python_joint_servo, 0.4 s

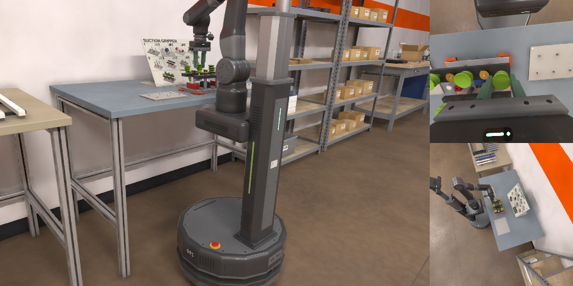R joints -2 6 112 0 61 2, 351 -53 997, 0 0 -100, -1 100 0, 37. Torso joints 424. Base. Camera -908 1044 1153, 67 -66 -33, -69 -72 5
arm.servo_j([-0.038, 0.107, 1.963, 0.004, 1.071, 0.029])
arm.gripper.move(0.037)
torso.move(0.424)
base.move(0.000, 0.000, 0.000)

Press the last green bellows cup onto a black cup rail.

arm.servo_j([-0.038, 0.120, 1.977, 0.005, 1.045, 0.029])
arm.gripper.move(0.027)
